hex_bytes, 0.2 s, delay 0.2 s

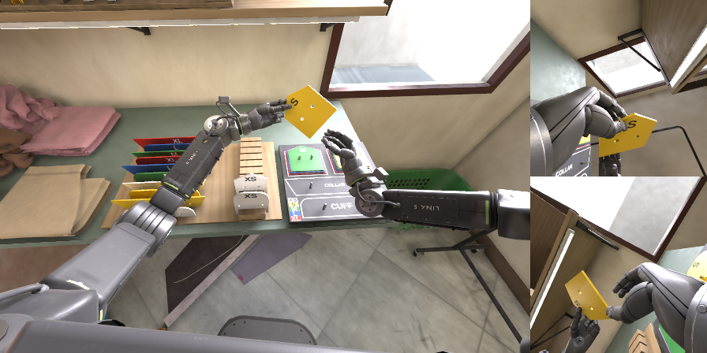R 169 370 435, -83 -30 46, 49 0 87, 23, tips 12 21 105, 18 57 105, 4 58 106, -11 58 103, -23 60 91. L 62 316 497, 90 -36 -25, -35 -26 -90, 0, tips 12 -35 104, 21 -45 105, 5 -45 105, -9 -36 47, -18 -35 43. Base. Head 4 51. Camera 581, 0 78 63, 100 0 0

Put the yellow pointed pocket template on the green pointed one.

7F87FF8FC7F77F97F0C157FF8358008007E27FB8007CD8008007CD8008007D4800800800800800800800FFF800800800800800800800800800800800800800800800800800800800800
